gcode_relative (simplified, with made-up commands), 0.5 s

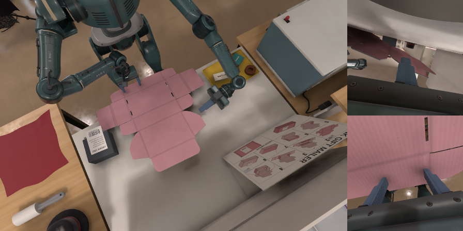R 296 -87 846, 18 -2 -98, -7 -100 0, 80. L 609 151 910, 9 -97 -22, 100 9 -1, 0. Base. Camera 845 -88 1826, -29 11 -95, 48 87 -4

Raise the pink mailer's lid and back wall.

T1 G91 G1 X-0.5 Y0.6 Z0.7
T2 G91 G1 X3.8 Y-69.8 Z-12.5 A-0.3 B0.2 C-0.4 S0.3
